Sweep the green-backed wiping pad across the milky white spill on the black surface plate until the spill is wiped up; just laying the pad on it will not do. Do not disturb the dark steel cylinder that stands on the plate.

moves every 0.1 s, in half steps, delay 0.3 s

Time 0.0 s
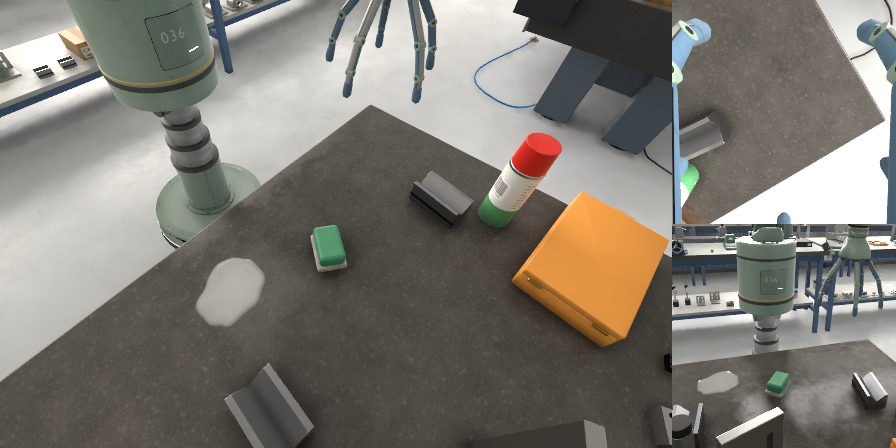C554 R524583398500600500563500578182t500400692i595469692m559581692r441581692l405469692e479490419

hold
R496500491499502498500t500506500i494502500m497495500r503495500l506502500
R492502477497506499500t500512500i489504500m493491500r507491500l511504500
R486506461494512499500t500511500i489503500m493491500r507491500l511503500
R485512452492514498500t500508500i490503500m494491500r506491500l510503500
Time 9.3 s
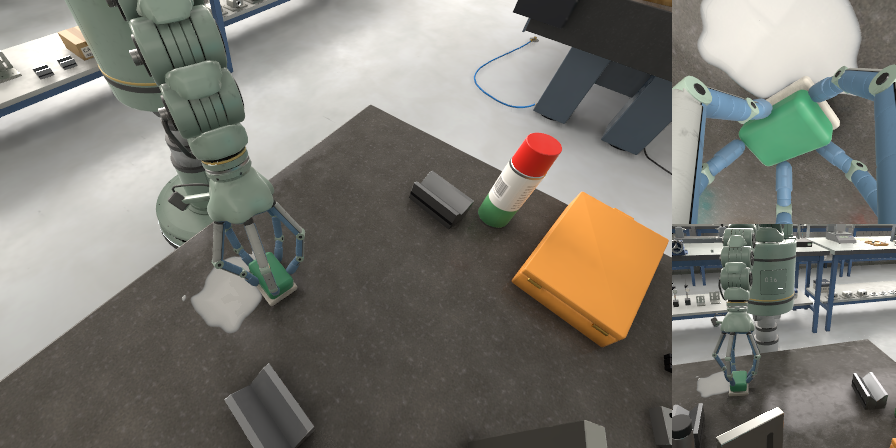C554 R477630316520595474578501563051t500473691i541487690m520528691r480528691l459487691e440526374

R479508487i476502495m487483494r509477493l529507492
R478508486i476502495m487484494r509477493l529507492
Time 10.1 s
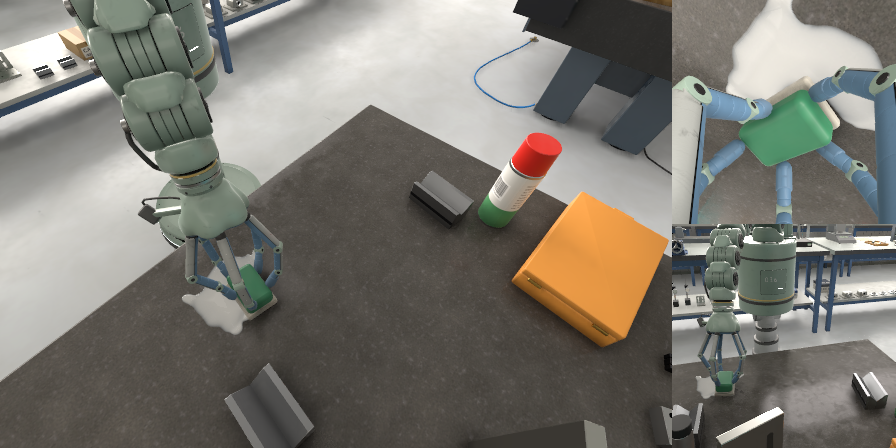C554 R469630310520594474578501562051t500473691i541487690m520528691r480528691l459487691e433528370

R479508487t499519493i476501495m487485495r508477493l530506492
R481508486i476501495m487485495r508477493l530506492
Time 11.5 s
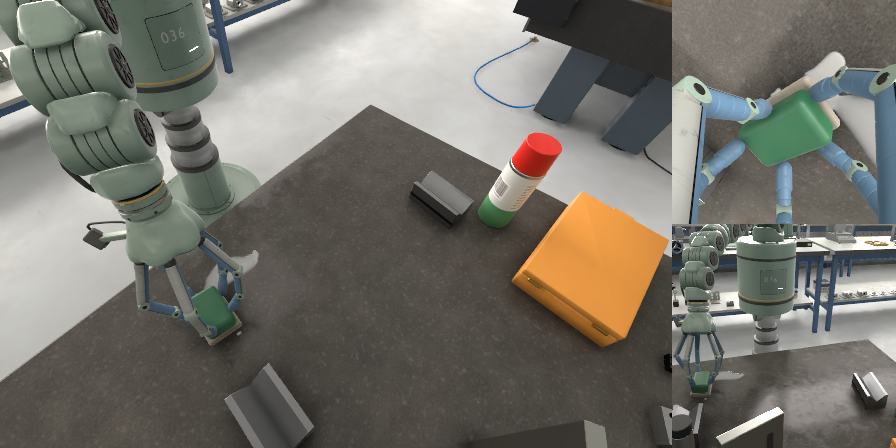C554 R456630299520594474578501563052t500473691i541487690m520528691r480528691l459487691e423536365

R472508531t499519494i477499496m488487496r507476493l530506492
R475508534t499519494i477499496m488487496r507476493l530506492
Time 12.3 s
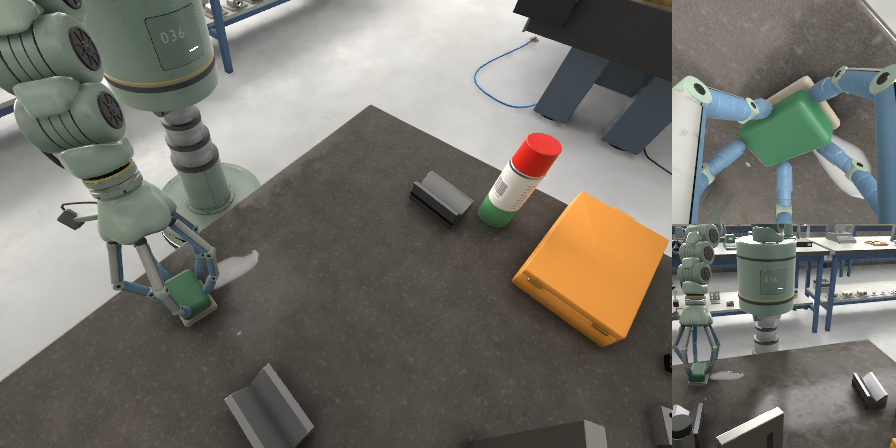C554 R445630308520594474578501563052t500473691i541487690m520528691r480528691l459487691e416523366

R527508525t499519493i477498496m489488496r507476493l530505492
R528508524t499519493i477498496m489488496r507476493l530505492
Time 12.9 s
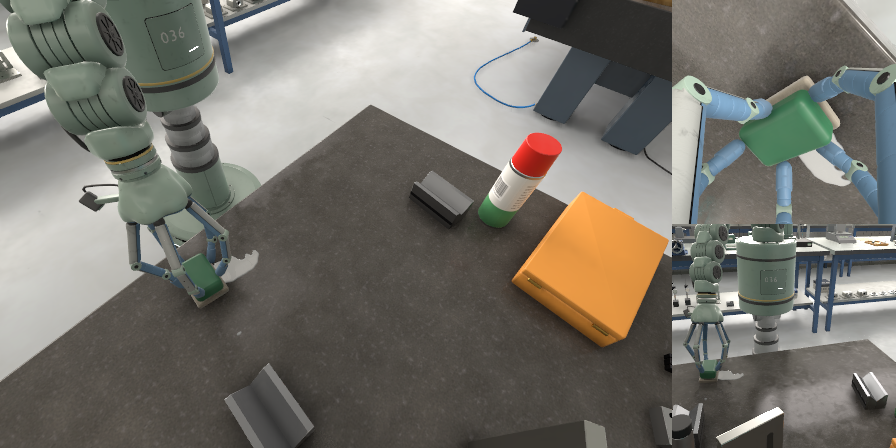C554 R449630315520594474578501563052t500473691i542487690m520528691r480528691l459487691e420518370

R527508523t499519494i477498496m489488496r507476493l530505492
R527508523t499519493i477498496m489488496r507476493l530504491
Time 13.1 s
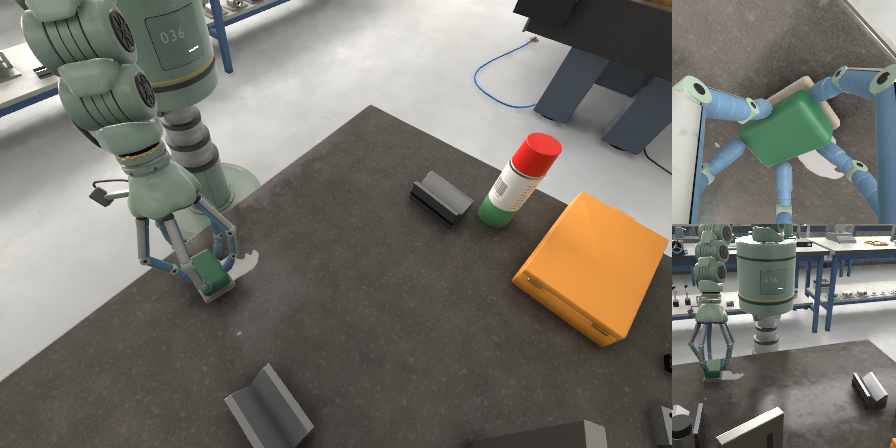C554 R451630318520594474578501563052t500473691i542487690m520528691r480528691l459487691e422517371

R527508523t499519493i477498496m489488496r507476493l530504491
R528508524t499519493i477498496m489488496r507476493l531504491
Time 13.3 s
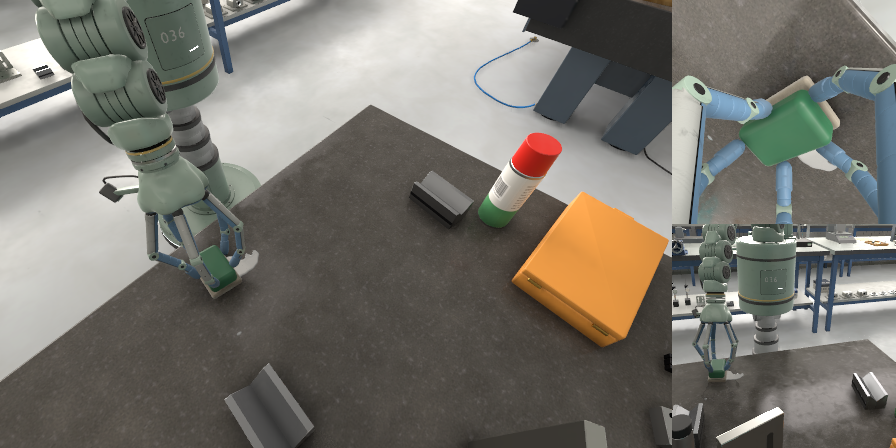C554 R454630320520594474578501563052t500473691i542487690m520528691r480528691l459487691e424517372

R530508526t499519494i477498497m489488496r507476493l531504492
R531508528t499519494i477498497m489488496r507476493l531504492
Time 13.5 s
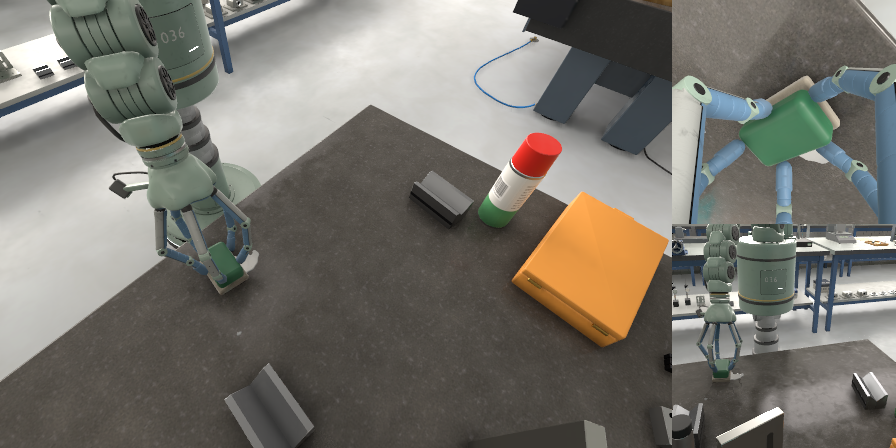C554 R456630322520594474578501562052t500473691i542486690m520528691r480528691l459487691e426516373

R532508529t499519493i477498496m489488496r507476493l531504491
R531506528t499519493i477498496m489488496r507476493l531504491
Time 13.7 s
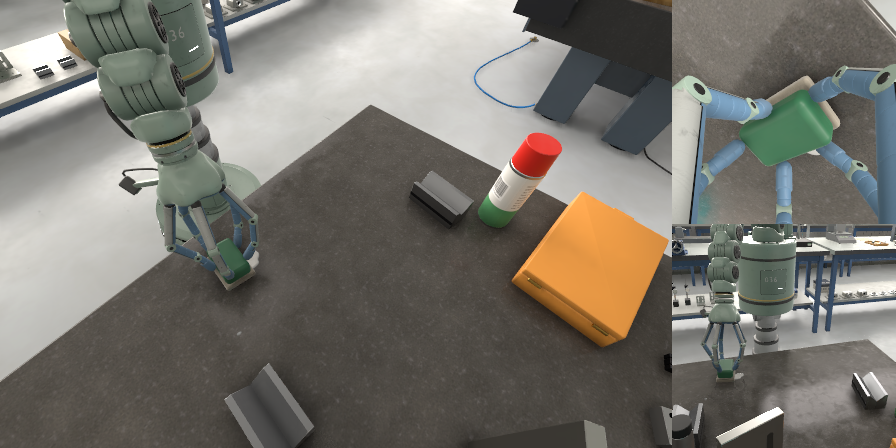C554 R459630324520594474578501562052t500473691i542486690m520528691r480528691l459487691e428516375

R527504523t499519493i477498496m489488496r507476493l531504492
R527494515502502499500t499519493i477498496m489488496r507476493l531504492
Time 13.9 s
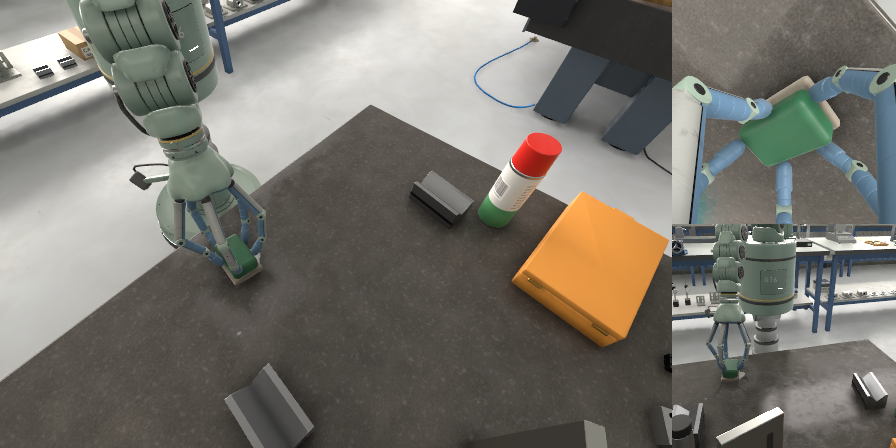C554 R462630326520594474578501563052t500473691i542486690m520528691r480528691l459487691e431515376

R527480508502508499500t499520493i477498496m489488496r507476493l531504492
R534470504499514498500t499520493i477498496m489488496r507476493l531503492
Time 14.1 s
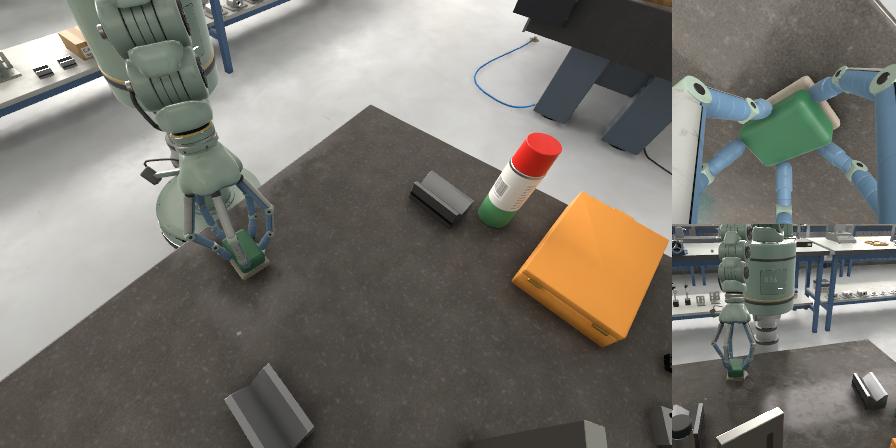C554 R465630329520595474578501563052t500473691i542486690m520528691r480528691l459487691e433515378

R544472504500518500500t499519494i477498496m489488496r507476493l531503492
R538484503500514500500t499519494i477498496m488488496r507476493l531503492
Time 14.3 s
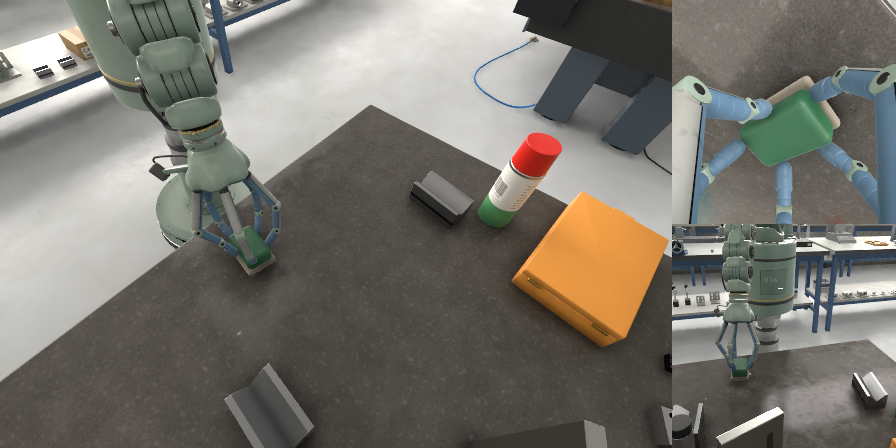C554 R468629330520595474579500562052t500473691i542486690m520528691r480528691l460487691e435514379

R517494500t499519493i477498496m488488496r507476493l531503491
Rt499520493i477498496m488488496r507476493l531503492
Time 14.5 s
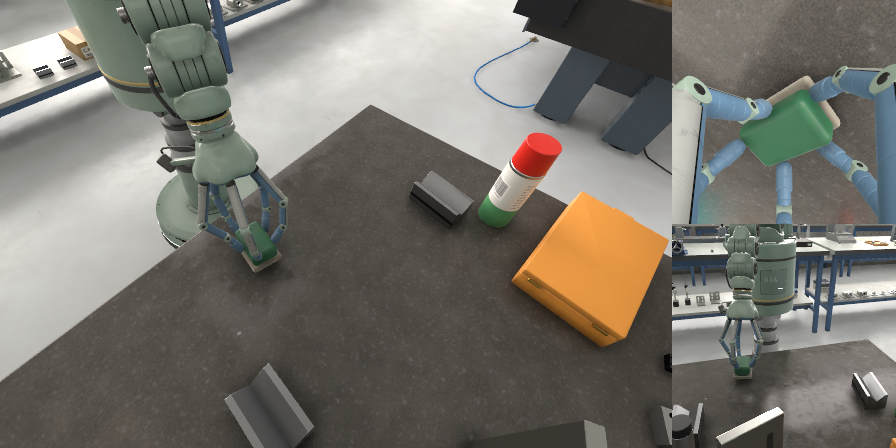C554 R471626331519594473582500557052t500473691i542486690m520528691r480528691l460487691e438512381

Rt499520493i477498496m488488496r507477493l531503492
Rt499520493i477499496m488488496r507477493l531503492
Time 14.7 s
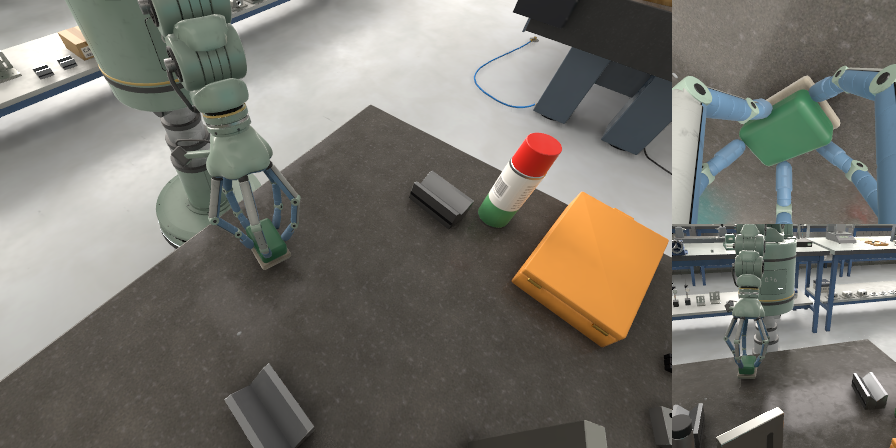C554 R475624331517594472585500553052t500473691i542486690m520528691r480528691l460487691e442511383

R501500497t499519493i477499496m488488496r507477493l531503492
R505502482500502500500t499519493i477499496m488488496r507477493l531503492
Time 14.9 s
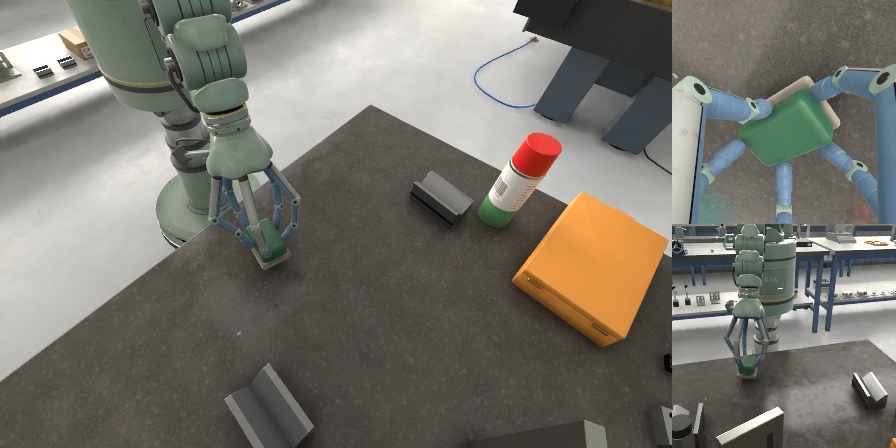C554 R475624331517594472585500553052t500473691i542486690m520528691r480528691l460487691e442511383

R507506464500506500500t499520493i477499496m488489496r507477493l531503492
R510508440500508500500t499520493i477499496m488489496r507477493l531503492
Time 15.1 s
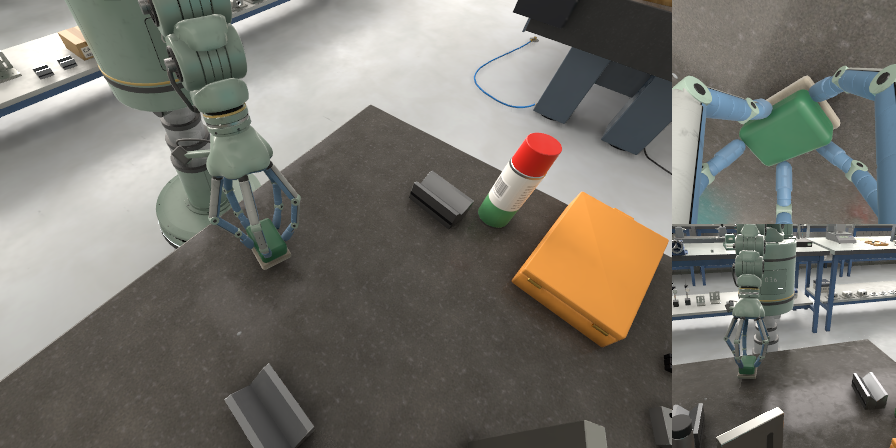C554 R475624331517594472585500553052t500473691i542486690m520528691r480528691l460487691e442511383

R513506426500510500500t499519493i477499496m488489496r507477493l531502491
R511508430499510498500t499519493i477499496m488489496r507477493l531502491
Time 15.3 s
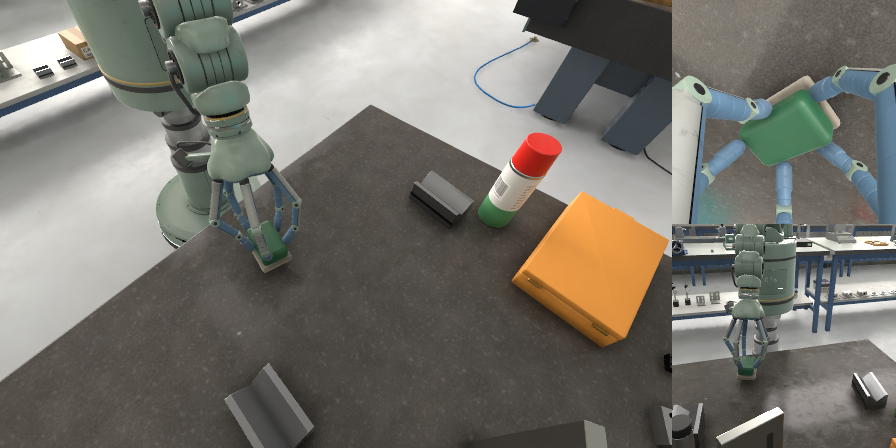C554 R475625328517595472585500552052t500473691i542486690m520528691r480528691l460487691e442512382

R509508438499510498500t499520493i477499496m488489496r507477493l531502492e511556481
R503508447499508498500t499520493i477499496m488489496r507477493l531502492
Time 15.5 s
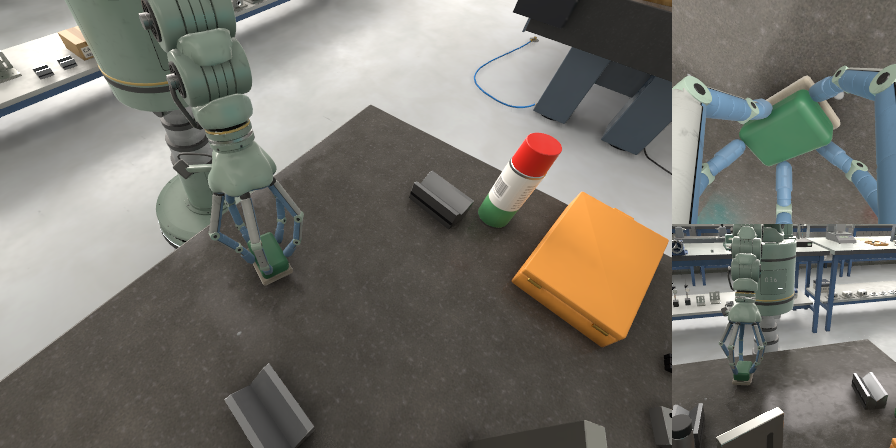C554 R476625321516595472587500549052t500473691i542486690m520528691r480528691l460487691e441516379

R493516457498506501500t499519494i477499496m488489496r507477494l531502492
R481520465t499519494i477499496m488489496r507477494l531502492
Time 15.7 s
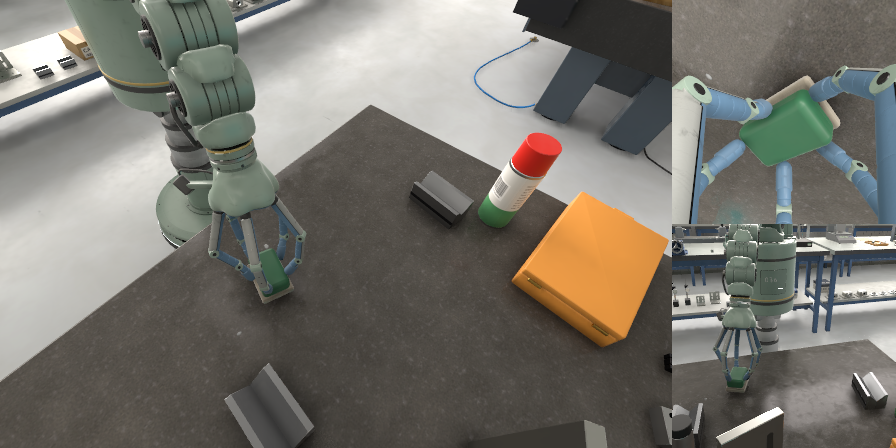C554 R477626314515595472589500546052t500473691i542486690m520528691r480528691l460487691e441523375

R479518476t499519494i477499496m488489496r507477494l531502492
R479514483t499520493i477499496m488489496r507477493l531502492
